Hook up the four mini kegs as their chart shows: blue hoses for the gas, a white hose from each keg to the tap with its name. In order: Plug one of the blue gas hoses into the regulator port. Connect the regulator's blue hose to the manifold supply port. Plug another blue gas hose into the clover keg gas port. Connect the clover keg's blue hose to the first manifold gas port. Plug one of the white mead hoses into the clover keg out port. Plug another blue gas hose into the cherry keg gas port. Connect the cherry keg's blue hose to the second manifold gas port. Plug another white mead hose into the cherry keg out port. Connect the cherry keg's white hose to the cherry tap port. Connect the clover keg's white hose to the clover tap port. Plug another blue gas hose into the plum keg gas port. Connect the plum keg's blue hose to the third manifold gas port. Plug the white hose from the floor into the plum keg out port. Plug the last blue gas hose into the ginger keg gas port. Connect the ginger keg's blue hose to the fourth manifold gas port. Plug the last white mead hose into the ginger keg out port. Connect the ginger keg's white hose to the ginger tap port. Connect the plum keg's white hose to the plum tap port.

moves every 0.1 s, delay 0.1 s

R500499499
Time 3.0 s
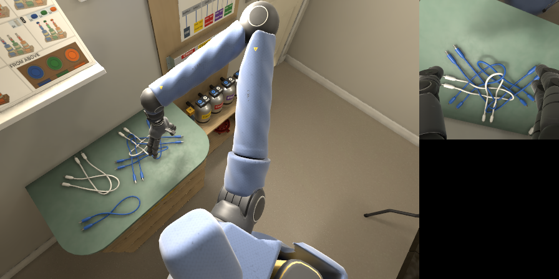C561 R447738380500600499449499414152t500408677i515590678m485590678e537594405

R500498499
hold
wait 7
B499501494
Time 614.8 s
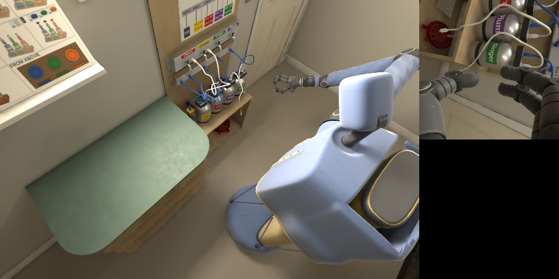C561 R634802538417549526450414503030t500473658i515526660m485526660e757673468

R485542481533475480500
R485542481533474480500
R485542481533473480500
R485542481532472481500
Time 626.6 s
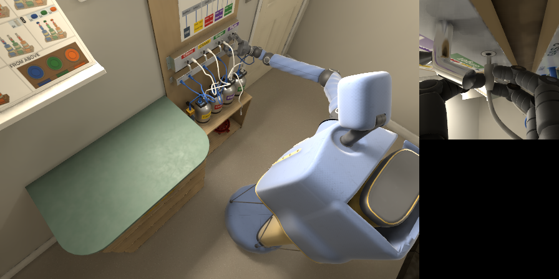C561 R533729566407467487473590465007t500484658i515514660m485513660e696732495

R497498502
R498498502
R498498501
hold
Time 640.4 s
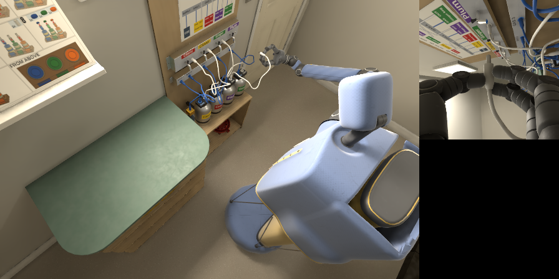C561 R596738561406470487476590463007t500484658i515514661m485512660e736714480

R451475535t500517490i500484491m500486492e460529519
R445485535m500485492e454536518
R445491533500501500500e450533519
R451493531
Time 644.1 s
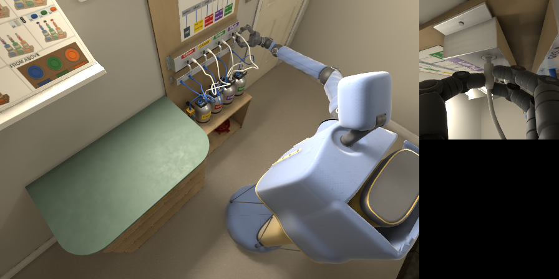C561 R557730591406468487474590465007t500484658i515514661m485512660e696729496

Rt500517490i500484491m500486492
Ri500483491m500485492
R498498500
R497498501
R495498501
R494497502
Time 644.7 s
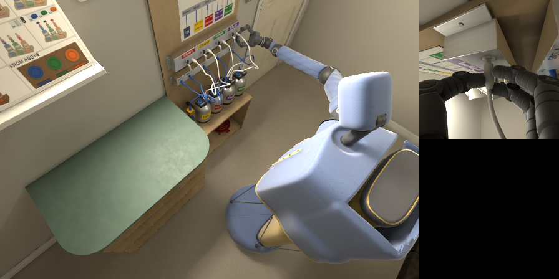C561 R556730591406468487474590465007t500484658i515514661m485512660e695729496

R494497502
R494497502
R493497502
R493497503
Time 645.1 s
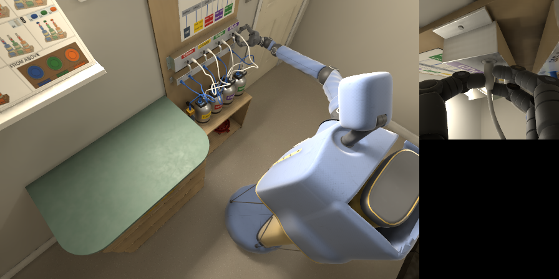C561 R555729592406468487474590465007t500484658i515514661m485512660e694729497

R492497505
R492497505500500500500
R493498503
hold
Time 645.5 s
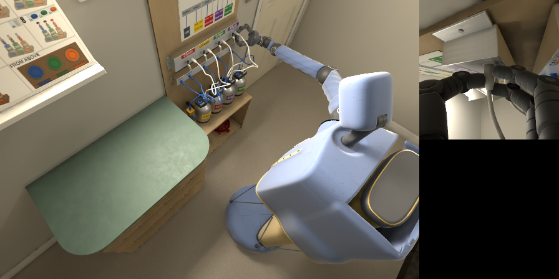C561 R554729593406468487474590465007t500484658i515514661m485512659e692729497

hold
R496498502
R498498500i500484490
R498498500t500511493i500490493m500492495
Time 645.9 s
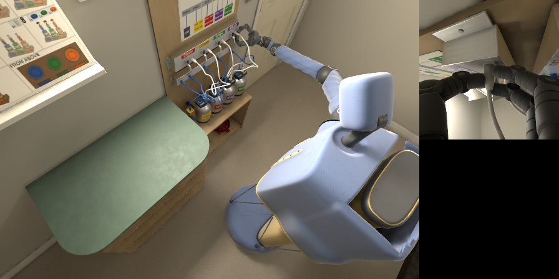C561 R554729593406468487474590465007t500484658i515514661m485512659e692729497

R498498500t500500499i500501497m500503499
Rt500492501i500509499m500511501
Rt500491502i500510500m500512502
Rt500491503i500509501m500510501
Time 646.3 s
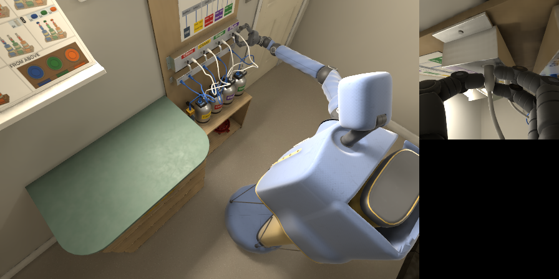C561 R553730593406468487474590465019t500478658i515519659m485520660e692729498

Rt500496500m500504500
Rt500499500i500505502
R500498498t500499499i500506501m500501500
R503499498t500498500i500506501m500502500
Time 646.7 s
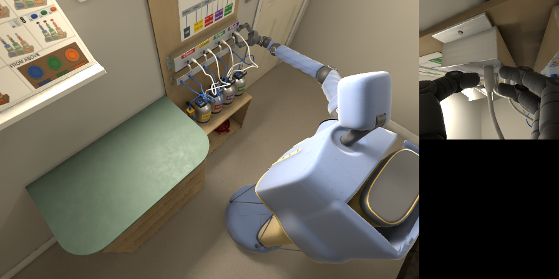C561 R554729593406468487474590465028t500474659i515524660m485525660e692729498

R506500497i500504500
R513501495i500500499
R518501494i500498499
R525502493i500498500
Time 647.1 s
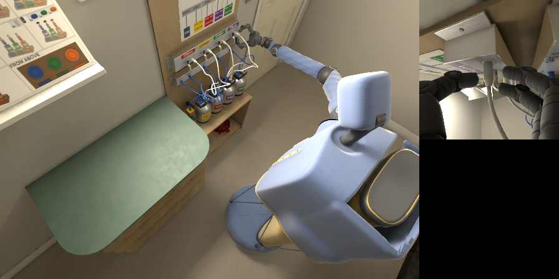C561 R558731593406468487474590465033t500472659i515528660m485526660e695729497

R529502492
R537497493
R543490495
R549480498
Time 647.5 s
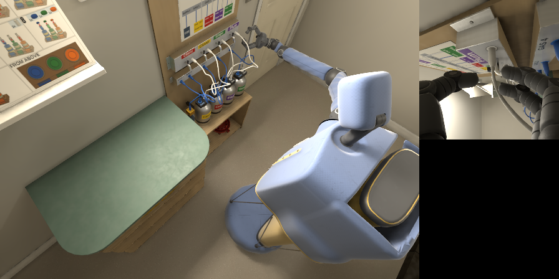C561 R574730591406468488474590465032t500472659i515527660m485526660e708728492

R552472499
R552468493
R550470484
R548472473e540482480
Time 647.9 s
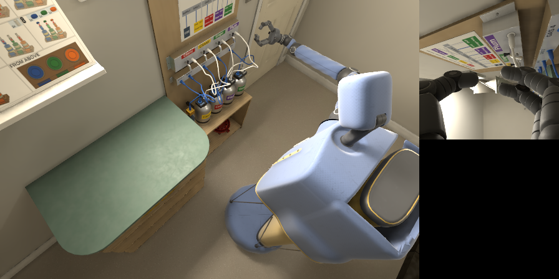C561 R595719589406469488475590465032t500472659i515527660m485526660e724721486

R546475464t500496500i500504500m500504500e541471481
R546477459t500491501i500509501m500509501e539461483
R546478458e533457485
R545479461t500495501i500505501e526462486
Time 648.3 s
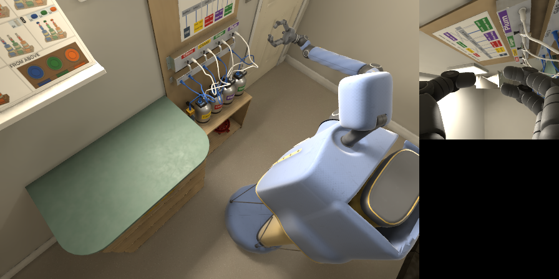C561 R615710574405469489475590465046t500465659i515534661m485533661e743701478

R541481467
R531486476
R520490484
R509495491
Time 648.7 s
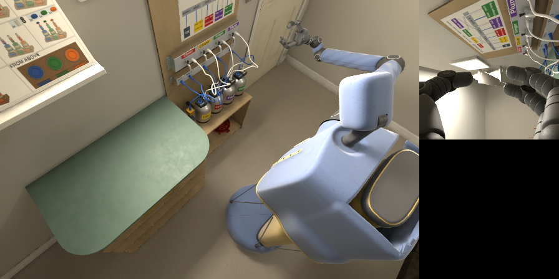C561 R628705565405469488475590465050t500463660i515535661m485535661e750687474

hold
hold
hold
hold
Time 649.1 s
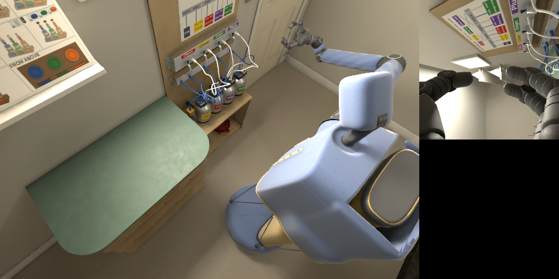C561 R630705564406469487475590465050t500463660i515535661m485535661e750686474

hold
hold
R500498498
hold
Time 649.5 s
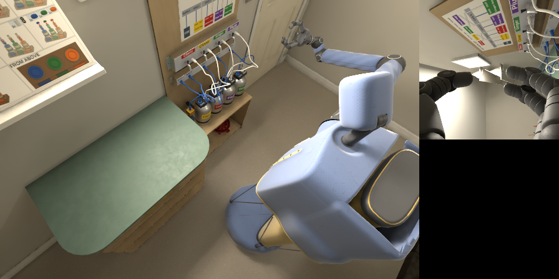C561 R630704564406468487475590465050t500463660i515535661m485535661e750687474

hold
hold
hold
hold
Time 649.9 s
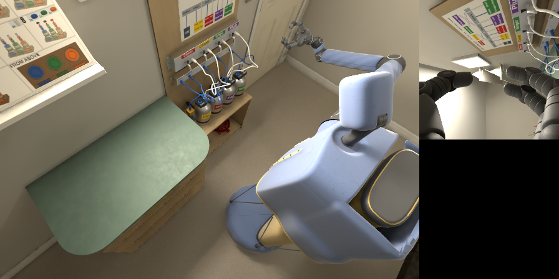C561 R630704564406468487475590465050t500463660i515535661m485535661e750687474

done
